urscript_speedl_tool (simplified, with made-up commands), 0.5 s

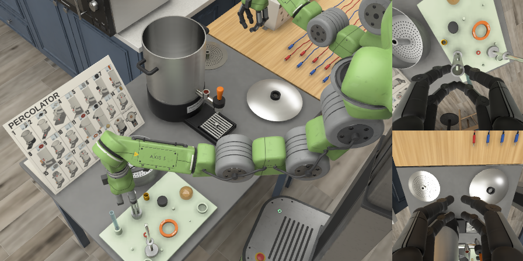R 217 986 1216, 0 100 0, 75 0 -67, 12, tips 19 -14 146, 18 14 147, -18 14 147, -18 -14 146. L -201 1092 558, 1 100 0, 32 -1 -95, 19, tips 19 17 146, 18 -18 146, -18 -6 146, -18 4 146. Base. Camera 1256, 1 81 59, 100 -1 0

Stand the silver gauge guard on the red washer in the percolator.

right: speedl(in_tool([0.000, 0.000, 0.000, 0.00, 0.00, 0.00]), a=5)
right: rq_move(231)
right: set_thumb([0.000, 0.000, 0.000])
right: set_index([0.000, 0.000, 0.000])
right: set_middle([0.000, 0.000, 0.000])
right: set_ring([0.000, 0.000, 0.000])
left: speedl(in_tool([-0.001, -0.001, -0.037, 0.00, 0.00, 0.00]), a=5)
left: rq_move(247)
left: set_thumb([0.000, 0.000, 0.000])
left: set_index([0.000, 0.002, 0.001])
left: set_middle([0.000, 0.000, 0.000])
left: set_ring([0.000, 0.000, 0.000])
set_base([0.000, 0.000, 0.000])
